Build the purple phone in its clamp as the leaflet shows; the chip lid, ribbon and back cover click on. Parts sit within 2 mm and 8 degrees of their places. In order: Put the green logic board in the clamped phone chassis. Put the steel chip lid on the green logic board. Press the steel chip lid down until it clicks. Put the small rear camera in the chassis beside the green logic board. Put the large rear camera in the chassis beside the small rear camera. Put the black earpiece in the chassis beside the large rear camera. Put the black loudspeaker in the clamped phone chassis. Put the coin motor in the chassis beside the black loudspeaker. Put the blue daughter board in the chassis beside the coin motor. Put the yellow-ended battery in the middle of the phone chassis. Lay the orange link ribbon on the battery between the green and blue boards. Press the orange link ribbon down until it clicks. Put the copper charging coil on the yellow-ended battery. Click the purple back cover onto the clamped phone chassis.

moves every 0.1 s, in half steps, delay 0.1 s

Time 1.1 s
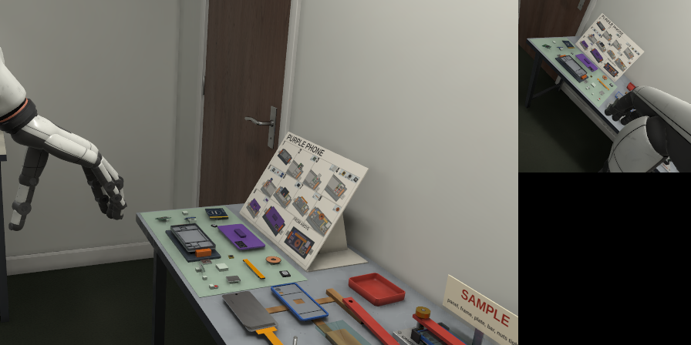C516 R417589483500600500579500561136t521485675i530648677m506649678r482650673l460647646e322496527

hold
B503496500
B511485499
R503500501 B521473498
B527466497
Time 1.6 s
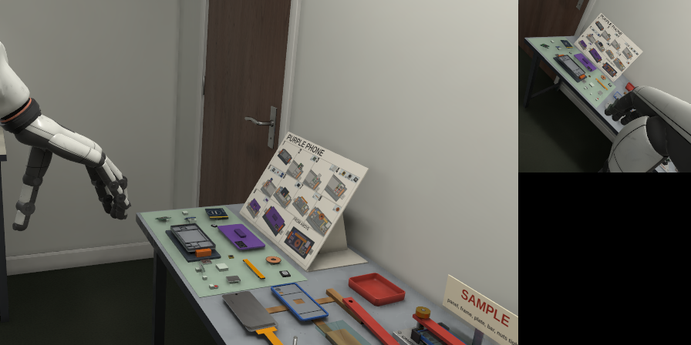C516 R421589482501600499579500561136t521484675i530648677m506649678r482650673l460647646e325496526

B526467497
B520475498
B509488499
hold
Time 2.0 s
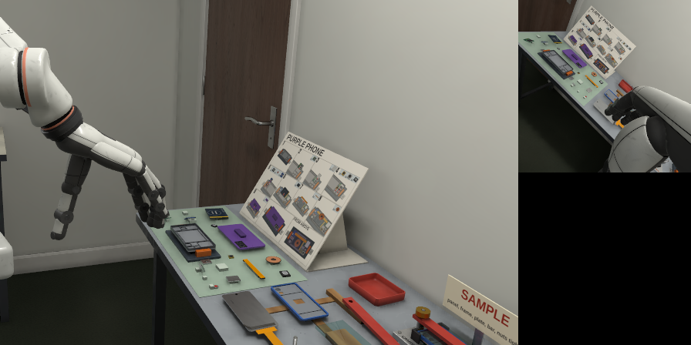C516 R437590477500600500580500560136t521484675i530648677m506649678r482650673l460647646e342496522

hold
hold
hold
hold
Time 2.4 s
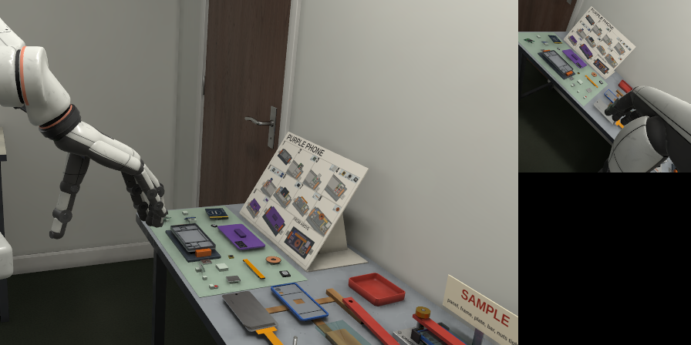C516 R436589477500600500580500560136t521484675i530648677m506649678r482650673l460647646e342496522

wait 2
Rm500499500
Ri498500500m500483501r500491501l500499501
Ri495500500m500438481r500454496l502475509
Ri493500499m502420447r502415462l507431500
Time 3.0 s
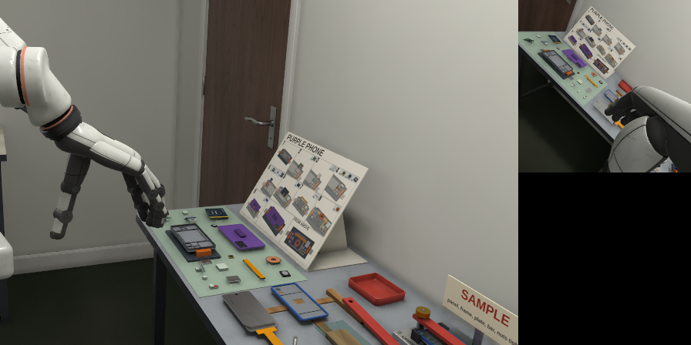C516 R436589477500600500580500560136t521485675i530648677m506648678r482649673l460647646e342496522

Ri494500499m503442437r503426433l510414462
Rm502478456r502464433l506444435
Rm501495483r501493463l502483445
Rm501499491r501499488l501500479
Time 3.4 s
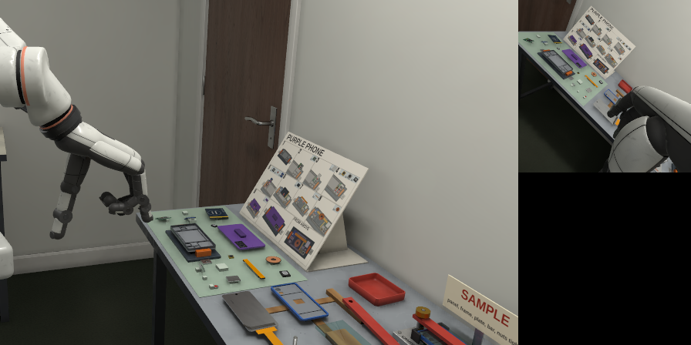C516 R436589477500600500580500560100t521484675i522648676m508563615r485557608l470555611e342496522

Rr501500497l501500497
R500498511t500505501i500488502r500500497l501500496
R500494530t500510501i500482502
R501492556t500512501i500483501
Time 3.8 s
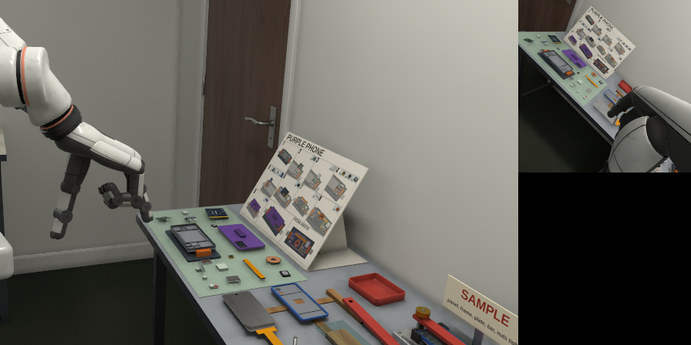C516 R437589478500600500580500560096t521486676i522645677m509562606r486557595l470555588e342496522

R503492582497500499500t500513500i500487500
R503496601497500497500t500512500i500487500
R502500613497498497500t500512500i500487500
R503502621t500513500i500487494
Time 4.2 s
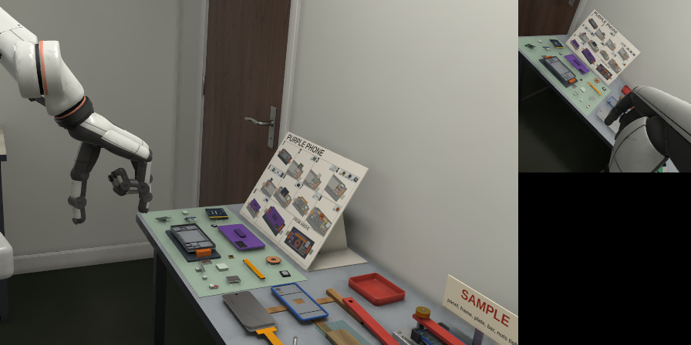C516 R437588494501600498580501560068t522503677i522623678m509562606r486556593l470555585e334495530

R505504625498498496500t500512500i500488486
R504506623t500510499i502488480
R503508626500500496500t500509494i502490486
R505510625500500496500t500510486i501497493
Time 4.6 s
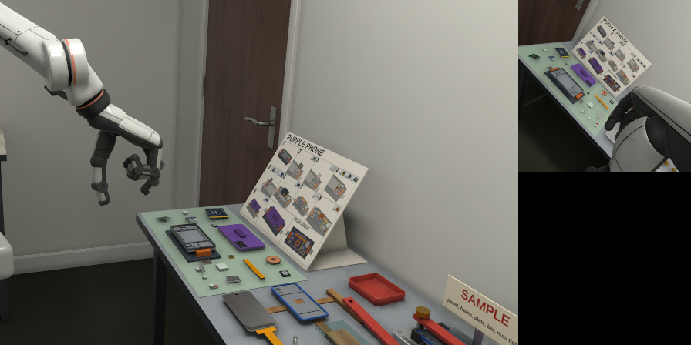C516 R438590520502600495579501561044t522518676i522604663m509562606r486556593l470555585e322496535

R505510625500498496500t500509484i500498499
R505512625t501506486
R504512623500500496500t501504491
R504514623498500496500t501503496
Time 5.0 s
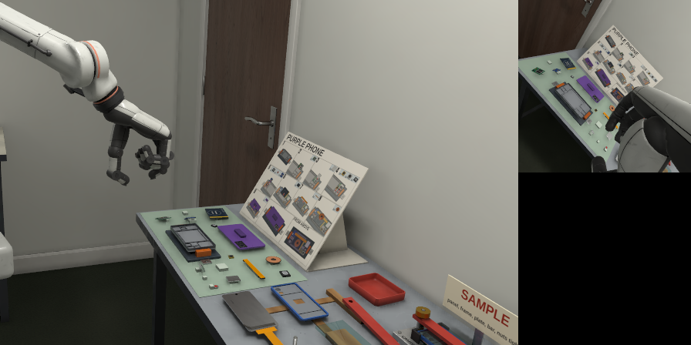C516 R439592547503600494579501562029t522530659i524599657m509562606r486556593l470555585e316497532

R504514623t501503499
R505514625501498497500t500500502i501498499m500500499
R506516622500498496500t500506500i501492497m500500496r500501497l500501497
R504516623t500502499i500501500m500501500r500501500l500500499
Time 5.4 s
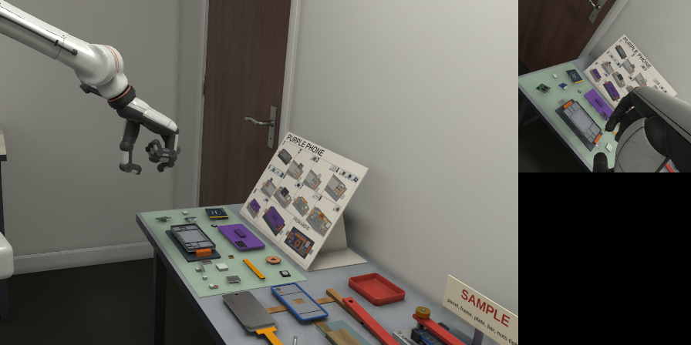C516 R440595573505600491579502562025t523533656i524598656m509562606r486556593l470555585e321496527

R504518623503498497500t500504498i500497500m500500499r500501500l500500499
R505518620500498496500t500499499i499504501m500500502r500500502l501500501
R505520620l501500501
R504520614501498497500
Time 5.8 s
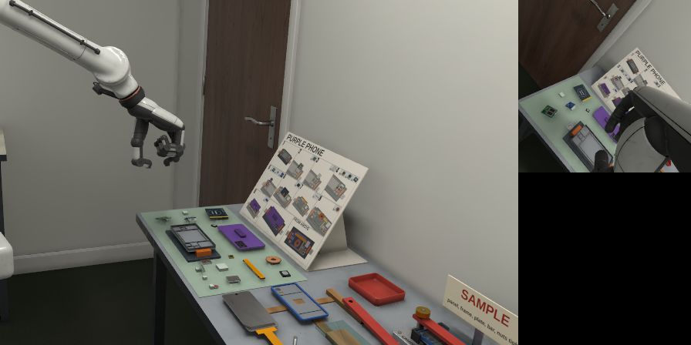C516 R441599600507599489578501562020t523537654i524595656m509562604r486557593l469556584e334495531

R504520603501498497500
R504518583
R504516568503500497500
R504516553
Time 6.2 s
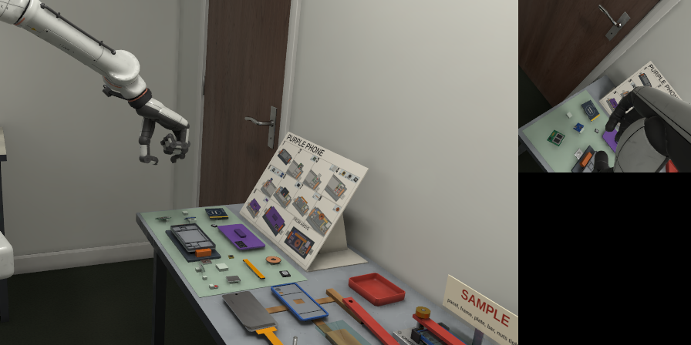C516 R442603622508599488578501563023t523536654i524598656m509562605r486557594l470555584e345497541

R503514536
R503510521
hold
R500500500500500500500
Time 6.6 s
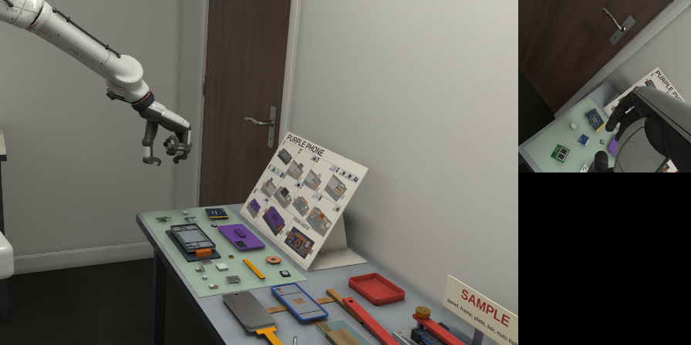C516 R442606631509599489578500563023t523536654i524598656m509562605r486557594l470555584e349498547

hold
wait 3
R498496496
hold
hold
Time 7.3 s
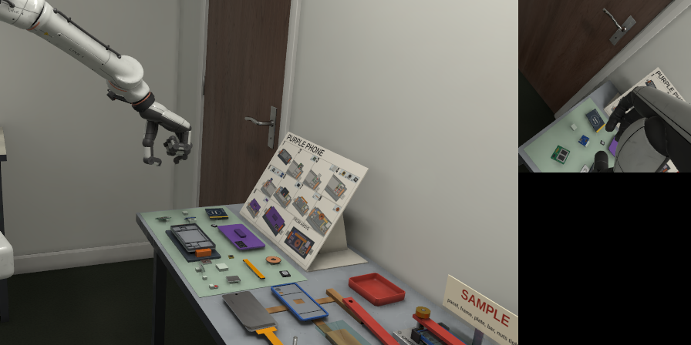C516 R442606631509599489578500563023t523536654i524598656m509562605r486557594l470555584e349498547

hold
R499500498
R499508498e499510498
R499522498e499524498
R498536496e499536498
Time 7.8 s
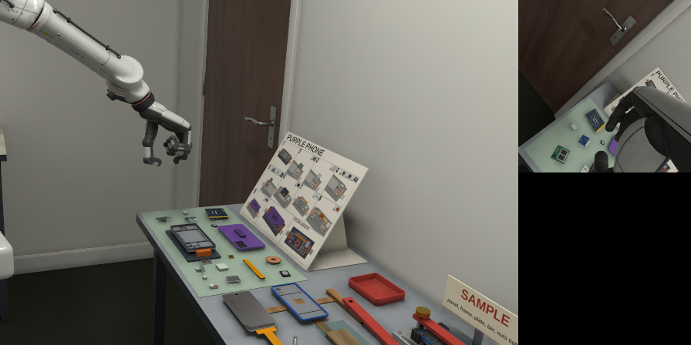C516 R442607631509599489578500563023t523536654i524598656m509562605r486557594l470555584e349499547

R499544498e500540500
R501548497e503542503
R499544498e501540502
R499538498e500540500
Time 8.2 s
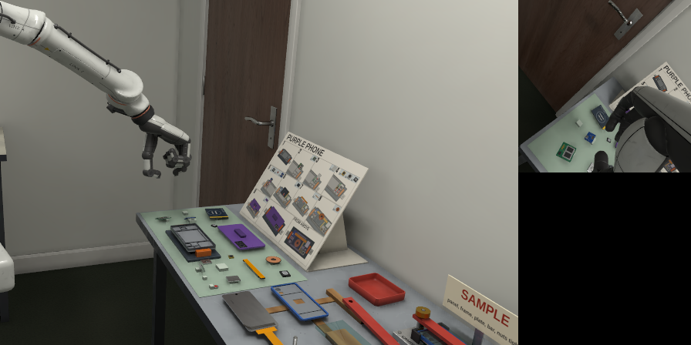C516 R442617631509599489578500563023t523536654i524598656m509562605r486557594l470555584e349507547

R499536498e499540498
R499538498e499542498
R499538498e499542498
R499542498e500542500
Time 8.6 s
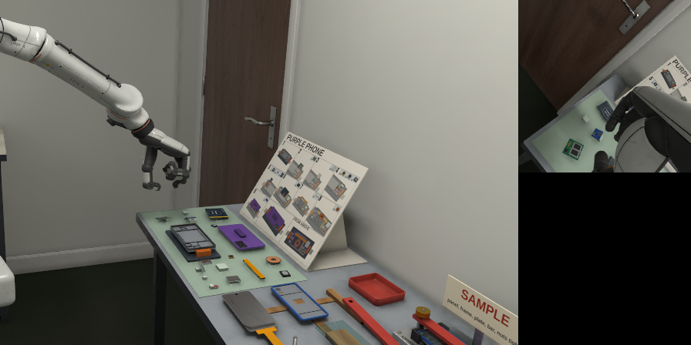C516 R442626631509599489578500563023t523536654i524598656m509562605r486557594l470555584e349516547

R499540498e500542500
R499540498e500542500
R499540498e500542500
R499538498e499540498
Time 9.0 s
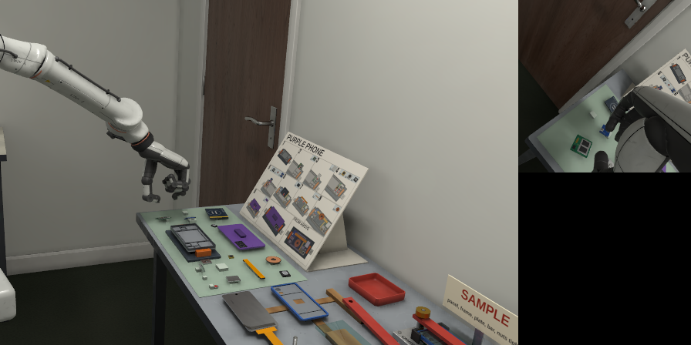C516 R442635631509599489578500563023t523536654i524598656m509562605r486557594l470555584e349526547

R499534498e499540498
R499528498e497540497
R499518498e496530495
hold
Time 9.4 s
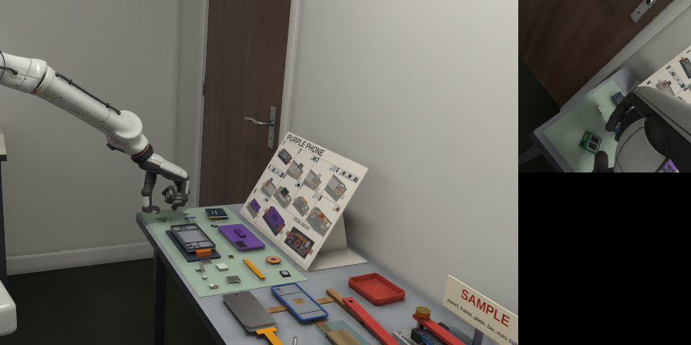C516 R442643631509599489578500563023t523536654i524598656m509562605r486557594l470555584e349534547

hold
hold
hold
hold
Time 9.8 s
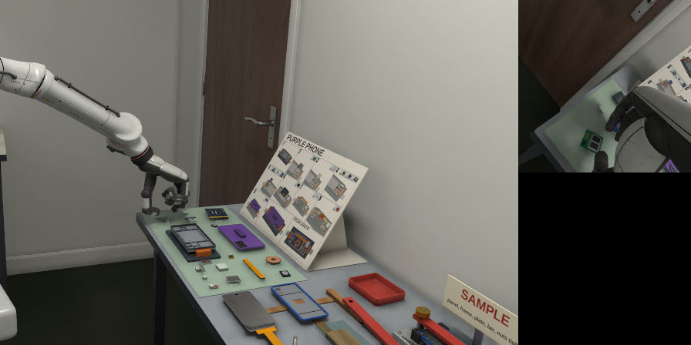C516 R442644631509599489578500563023t523536654i524598656m509562605r486557594l470555584e349536547

R496506502510500507500
R495512504519500513500
R496518502522500516500
R496522502522500515500
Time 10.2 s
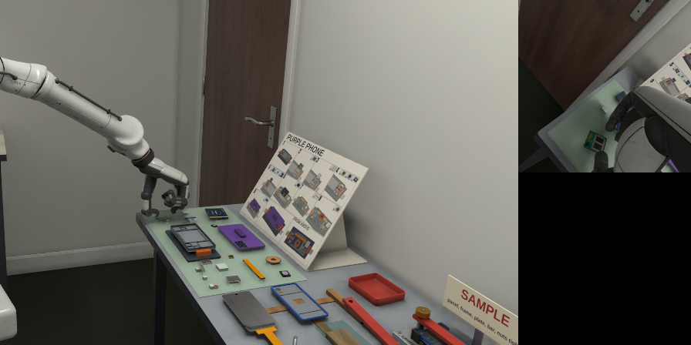C516 R441646632504600495578500563023t523536654i524598656m509562605r486557594l470555584e349536546

R498524501513502510500
R500522500506502504500
R499514498
Ri500501501
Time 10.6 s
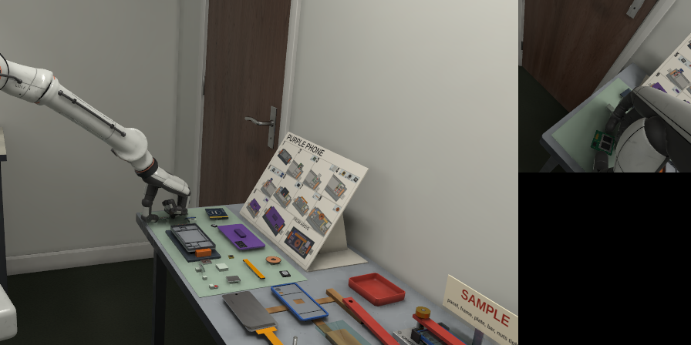C516 R441650634497600506578499562023t523535654i524597655m509562605r486557594l470555584e352537547

Rt500500501
R497508499
Ri499501502
hold
Rt500499501
Rt500500502i499502502
R497510497498500501500
R495508498492500497500i499503502
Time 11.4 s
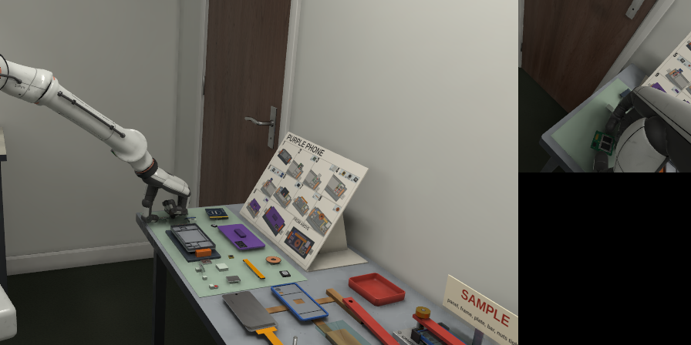C516 R441650634497600506578499562023t523535654i524597656m509562605r486557594l470555584e352537547

R493504499485500491500
R492504501481500487500t501499501
R493502503478500484500
R495500502480500485500t501499500
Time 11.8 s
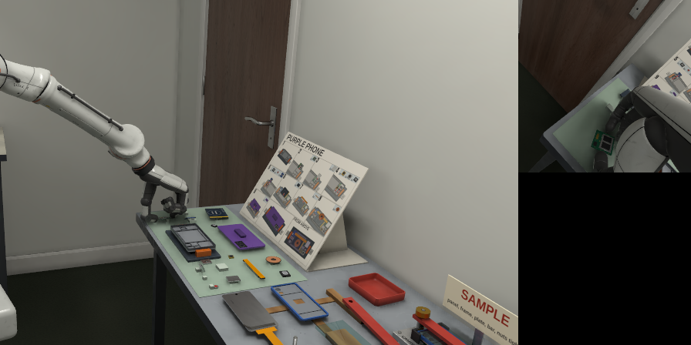C516 R440650633503600498578499562023t523536656i524598656m509562605r486557594l470555584e351537547

R496496502486500489500t500499499
R498496501490500493500
hold
Ri500499499
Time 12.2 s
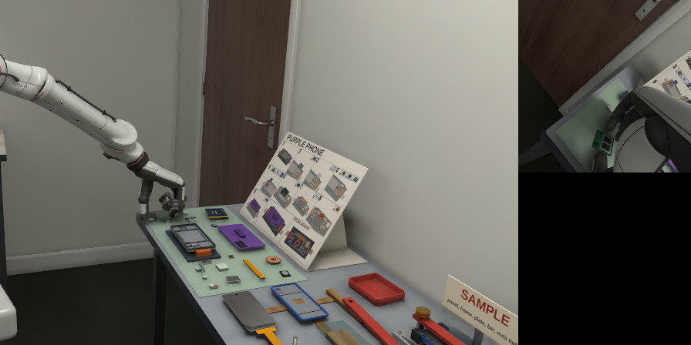C516 R440649633512598487578499562025t524535655i523600658m509562605r486557594l470555584e350537549

hold
Ri500499499
hold
Rt500501500
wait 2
Rt500505500i501495500
hold
Rt500504500i501495500
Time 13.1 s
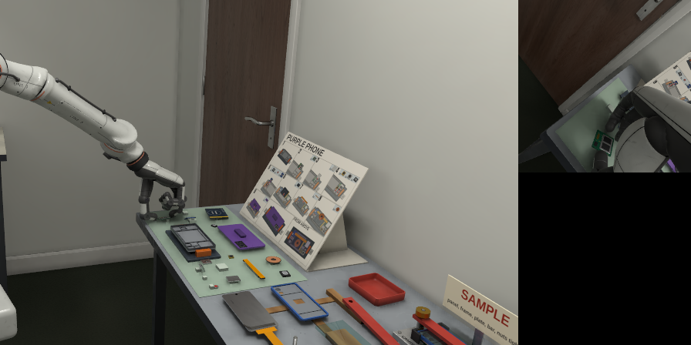C516 R440649633512598487578499562020t524538655i524596657m509562605r486557594l470555584e350537549

Rt500502500i500495500
Ri500495500
Rt500502500i500495500
Rt500503500i501495500
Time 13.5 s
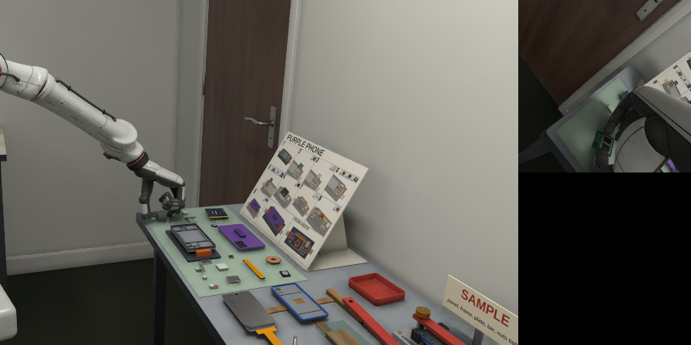C516 R440649633512598487578499562014t524541655i525590657m509562605r486557594l470555584e350537549

Rt500499500i500499500
Rt500501498i500497498m500500499r500500499l500500499
Rt500503498i500497498m500499495r500500496l501500496
hold
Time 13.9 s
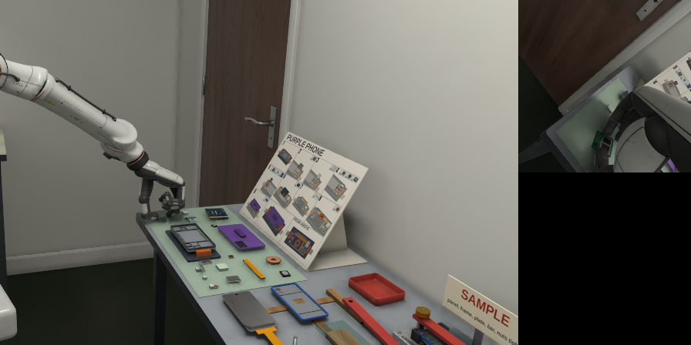C516 R440649633512598487578499562012t524541654i525588656m509562604r486557593l470555584e350537549

R499496498t501504499i501496499m500500495r500500496l501501496
Rm500500495r500500496l501501496
R499496498r500501496
R499494498m500500496r500501496l500501497
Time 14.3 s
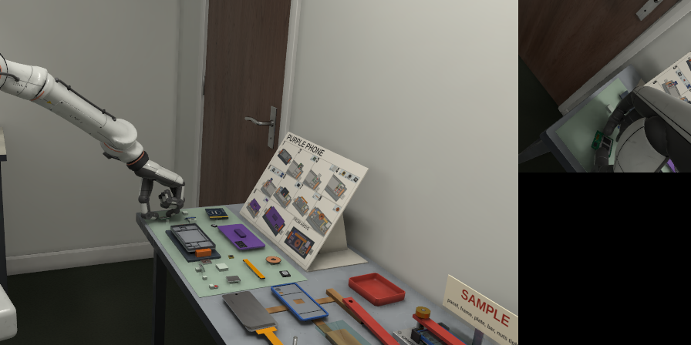C516 R440649633512598486578499562012t524541654i525588657m509561597r486557587l470556578e350537549

R499490498
R501486497m500501497r500501497l500501497
R499484498
R499482498m500502498r499502498l500501498
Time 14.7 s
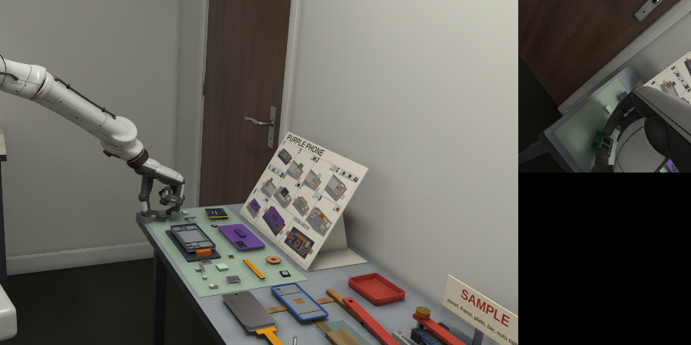C516 R440647633512598487578499562012t524541654i525588657m509562594r486558584l469558576e349537549

R500482500
R500484500
R499492498
hold
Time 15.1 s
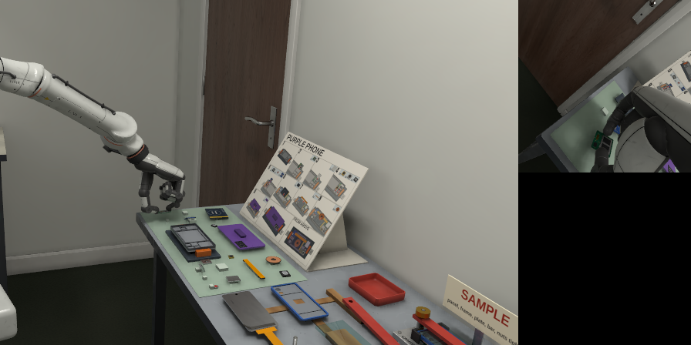C516 R440644633512598487578499562013t524541654i525588657m509563592r485560582l469559574e348536548

hold
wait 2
R509490485503500501500
R521482469503504503500
R533478451506508504500
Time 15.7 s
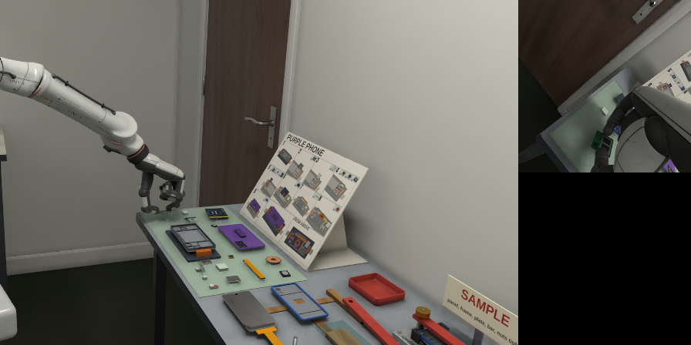C516 R441643632512598487578499562013t524541654i525588657m509563592r485560582l469559574e348536547

R543480433506510504500
R552480418508510503500
R560484408511512504500
R564486402511514504500
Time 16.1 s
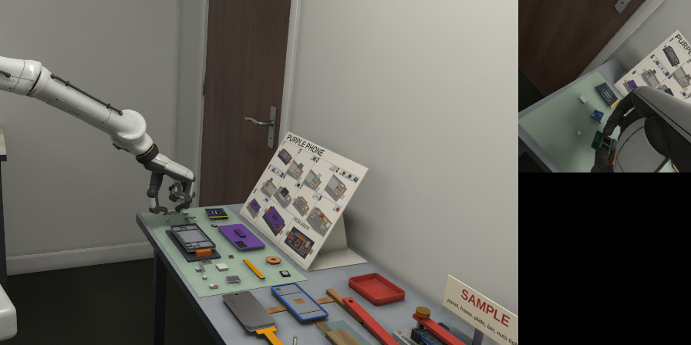C516 R450639619508599491582498557013t524541654i525587657m509563592r485560582l469559574e347535542

R563490405509514505500
R560494408509512505500
R557500412508512503500
R552504420507510501500
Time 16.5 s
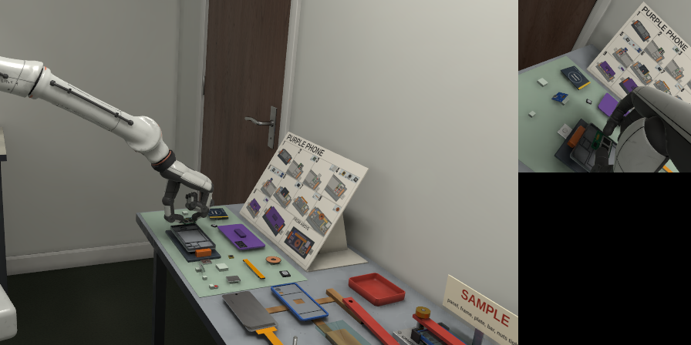C516 R463637599503600499587498548013t524541654i525587657m509563592r485560582l469559574e349535538

R543508433507510501500
R533514446504508500500
R525516458503506501500
R517516473
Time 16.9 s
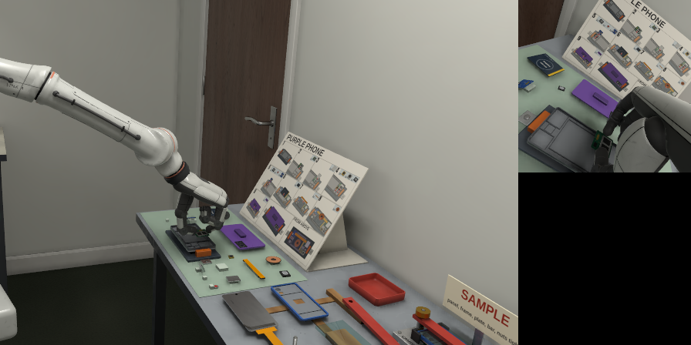C516 R473639585501600505591497542013t524541654i525587657m509563592r485560582l469559574e354536537

R509514485
R503508492
hold
hold
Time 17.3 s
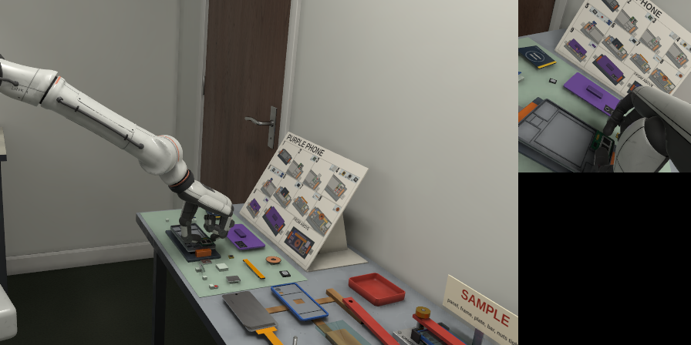C516 R476642581501600505591497541013t524541654i525587657m509563592r485560582l469559574e357537537

hold
R498498501
hold
R498498501502500499500
hold
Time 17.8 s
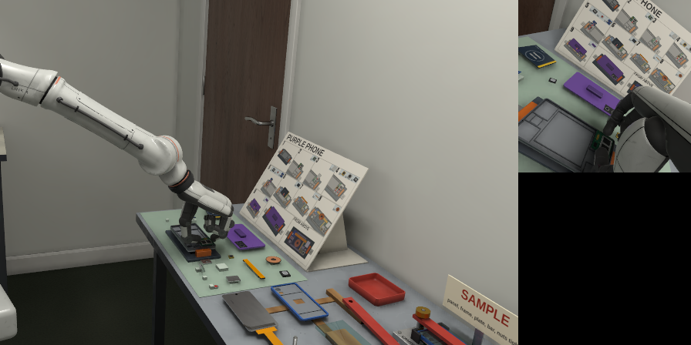C516 R476642581501600505591497541013t524541654i525587657m509563592r485560582l469559574e357537537

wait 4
R498498501
hold
hold
hold
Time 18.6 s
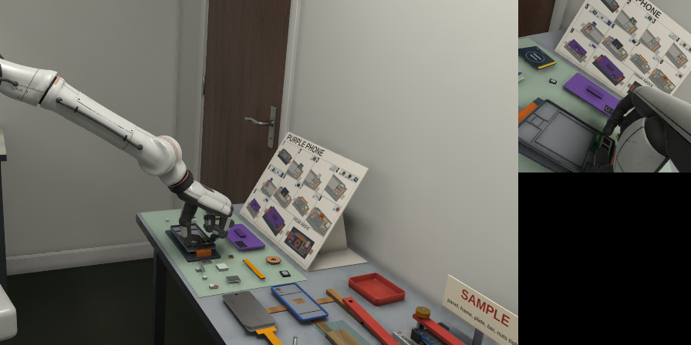C516 R476642581501600506591497541013t524541654i525587657m509563592r485560582l469559574e356537537

R499500498497498499500
R499500498494498501500
hold
hold
hold
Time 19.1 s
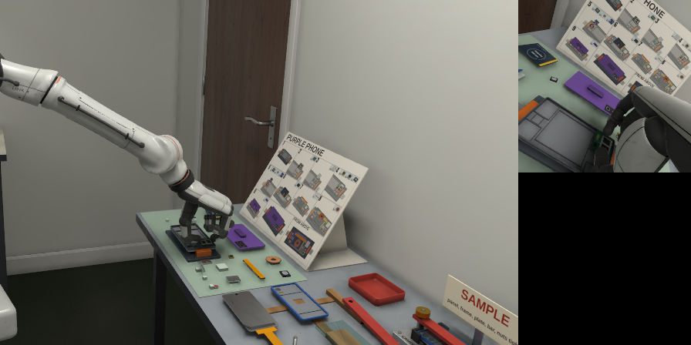C516 R476643581501600503591498542013t524541654i525587657m509563592r485560582l469559574e357537537

hold
hold
R499498498500498500500
R499498498498498501500
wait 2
